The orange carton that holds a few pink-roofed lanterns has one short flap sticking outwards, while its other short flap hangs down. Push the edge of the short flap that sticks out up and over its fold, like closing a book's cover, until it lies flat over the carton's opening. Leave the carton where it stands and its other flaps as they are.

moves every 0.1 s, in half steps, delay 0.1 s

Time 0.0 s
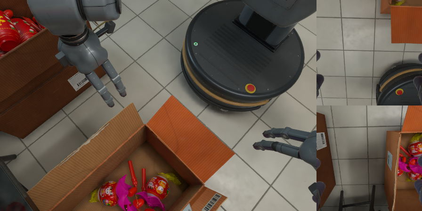C569 R456630322500600500570500429151t522413676i522587676m478587676r478413676e475607420 L584629262500600500430500571151t522588676i522412676m478412676r478588676e680608285

hold
R516506499499500502500e496496512
R542516497494500506500e489488533
R568526495491500509500e486480544
R586534496488500510500e487480545
R595538496487500511500e493496535
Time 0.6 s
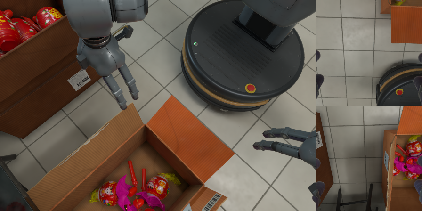C569 R470635321493600494570500429151t522413676i522587676m478587676r478413676e472603428 L584630262500600500430500571151t522588676i522412676m478412676r478588676e680608285

R599540496487500511500
R599542493488500510500
R599540493488500510500
R598540495489500512500
R599540493489498512500
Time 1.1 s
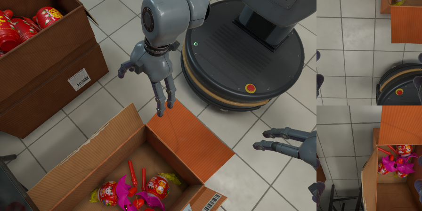C569 R496646319482597483570500428151t522413676i522587676m478587676r478413676e473609429 L584629262500600500430500571151t522588676i522412676m478412676r478588676e680608285

R599540493487498511500
R598540495487500511500
R598540495487500511500
R597540492487500511500
R596540494489500512500e522522450
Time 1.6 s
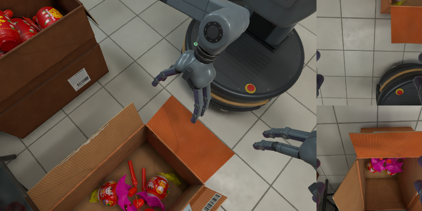C569 R523657317471591472570500428151t522413676i522587676m478587676r478413676e478618420 L584629262500600500430500571151t522588676i522412676m478412676r478588676e680608285

R598540495489500512500
R599540493486498513500
R596542494487498511500
R584536495490500511500
R567528497491500509500
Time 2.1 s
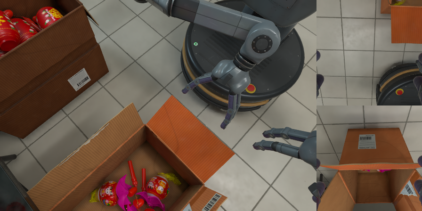C569 R548668315461584462570500428151t522413676i522587676m478587676r478413676e488625404 L584630262500600500430500571151t522588676i522412676m478412676r478588676e680608285

R542516497
R516506499
hold
hold
R499504502
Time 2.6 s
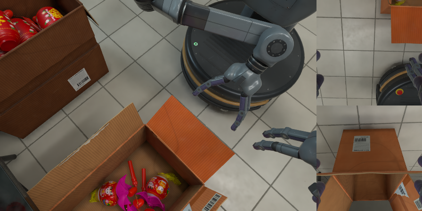C569 R554670315459582460570500429151t522413676i522587676m478587676r478413676e491626400 L584630262500600500430500571151t522588676i522412676m478412676r478588676e680608285

R503528504499500502500
R506554506
R500568500e502512508
R491572491e499510511
R480568483501498498500e498510512
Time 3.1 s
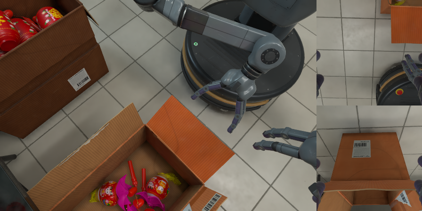C569 R554684315458582460570500428151t522413676i522587676m478587676r478413676e492629401 L584629262500600500430500571151t522588676i522412676m478412676r478588676e680608285

R471558473e496506512
R464534465e494496506
R460510461
R462482464499500497500
R470462471502500496500
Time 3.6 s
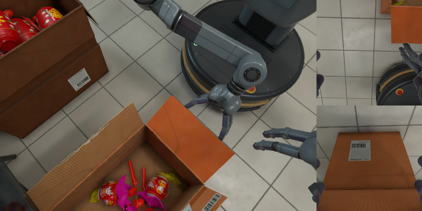C569 R544691305460582460570500429151t522413676i522587676m478587676r478413676e490628403 L584630262500600500430500571151t522588676i522412676m478412676r478588676e680608285

R473446474504500497500
R469442472505500496500
R464440465506500492500
R455438456506500492500e488462489
R447444450509500491500
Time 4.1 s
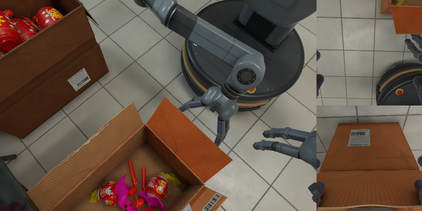C569 R535676296464586464570500429151t522413676i522587676m478587676r478413676e487621401 L584630262500600500430500571151t522588676i522412676m478412676r478588676e680608285

R441454444509500491500
R437466439509500491500
R434480436509500491500
R433494435507500490500
R433510435508500489500
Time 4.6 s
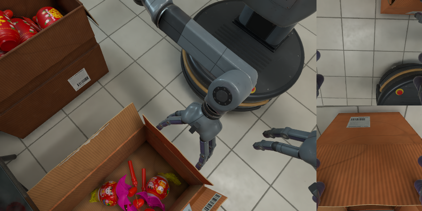C569 R518668280472592473570500429151t522413676i522587676m478587676r478412676e489614395 L584629262500600500430500571151t522588676i522412676m478412676r478588676e680608285

R433526438507500490500
R437538439507500490500
R441548444507498490500e533494459
R446554449506498492500
R454558458506500494500
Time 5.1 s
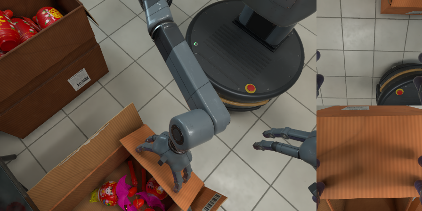C569 R502679264482597482570500429151t522413676i522587676m478587676r478412676e499613383 L584629262500600500430500571151t522588676i522412676m478412676r478588676e680608285

R465560468506500494500
R475554475505500496500
R483546482504500497500
R488536489502500496500
R492528494501500498500
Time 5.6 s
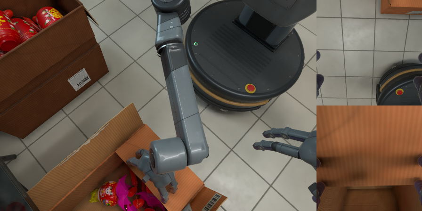C569 R495693257487598487570500429151t522412676i522587676m478587676r478412676e511615373 L584630262500600500430500571151t522588676i522412676m478412676r478588676e680608285

R496516495
R499506497500500500500
hold
hold
R500476500499500502500
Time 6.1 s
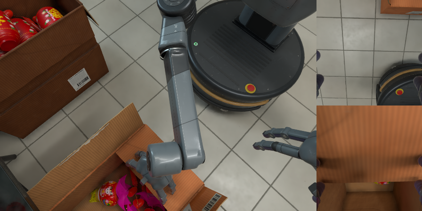C569 R495694257488598488570500429151t522412676i522587676m478587676r478412676e514615372 L584629262500600500430500571151t522588676i522412676m478412676r478588676e680608285

R503448504
R507422508496500503500
R512410511494500506500e448472529
R517406516494500508500e449470532
R523408521491500509500e451474533
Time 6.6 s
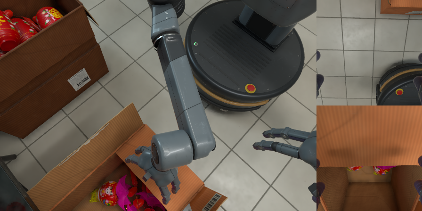C569 R497674259483597483570500429151t522412676i522587676m478587676r478412676e502609378 L584630262500600500430500571151t522588676i522412676m478412676r478588676e680608285

R525408525490500511500
R528412528489500512500
R525430525490500511500
R519452519494502508500
R511474508
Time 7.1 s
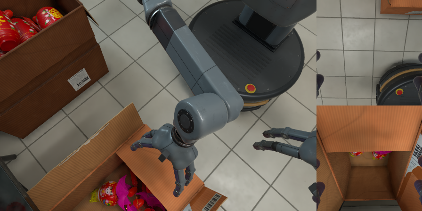C569 R503653265473593474570500429151t522412676i522587676m478587676r478412676e492605387 L584629262500600500430500571151t522588676i522412676m478412676r478588676e680608285

R505492503499500502500
hold
hold
hold
hold
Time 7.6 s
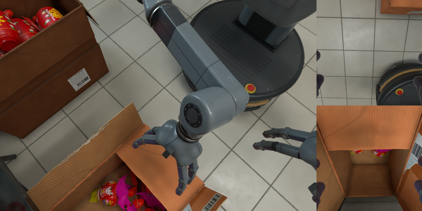C569 R504653266473592473570500429151t522412676i522587676m478587676r478412676e492605387 L584630262500600500430500571151t522588676i522412676m478412676r478588676e680608285

hold
hold
hold
hold
hold
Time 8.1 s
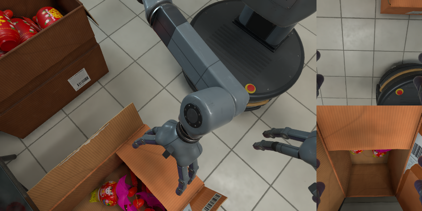C569 R504653266473592473570500429151t522412676i522587676m478587676r478412676e492605387 L584630262500600500430500571151t522588676i522412676m478412676r478588676e680608285

done
